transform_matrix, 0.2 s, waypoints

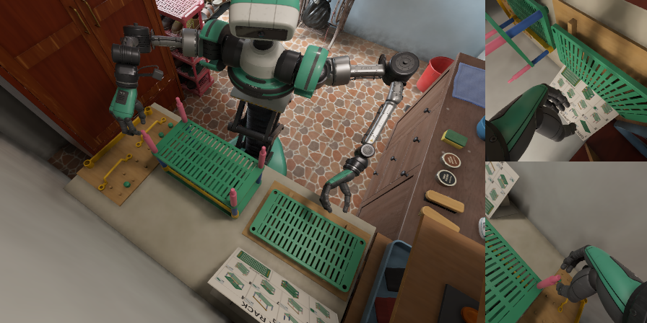R 523 -257 1169, 1 1 -100, 100 9 1, 29, tips 15 25 124, 23 69 126, 7 69 126, -10 41 66, -22 39 59. L 477 459 1013, 91 37 -19, -29 90 33, 34, tips 15 -23 125, 21 -71 125, 4 -71 125, -12 -72 122, -27 -74 109. Base. Camera 822 240 1820, -43 -17 -89, -39 92 1
right matrix: -0.088 0.996 0.006 0.523 0.996 0.088 0.015 -0.257 0.014 0.007 -1.000 1.169; gripper: 0.029; thumb: 0.015 0.025 0.124; index: 0.023 0.069 0.126; middle: 0.007 0.069 0.126; ring: -0.010 0.041 0.066; little: -0.022 0.039 0.059
left matrix: -0.296 -0.289 0.910 0.477 0.248 0.897 0.365 0.459 -0.922 0.334 -0.194 1.013; gripper: 0.034; thumb: 0.015 -0.023 0.125; index: 0.021 -0.071 0.125; middle: 0.004 -0.071 0.125; ring: -0.012 -0.072 0.122; little: -0.027 -0.074 0.109
base: 0.000 0.000 0.000

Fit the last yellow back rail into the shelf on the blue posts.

right matrix: 0.061 0.998 0.007 0.517 0.998 -0.061 0.014 -0.284 0.014 0.006 -1.000 1.168; thumb: 0.016 0.025 0.124; index: 0.023 0.068 0.126; middle: 0.007 0.068 0.126; ring: -0.010 0.040 0.066; little: -0.021 0.039 0.059
left matrix: -0.296 -0.288 0.910 0.478 0.248 0.897 0.365 0.459 -0.922 0.334 -0.194 1.013; gripper: 0.033; index: 0.021 -0.072 0.125; ring: -0.012 -0.071 0.122
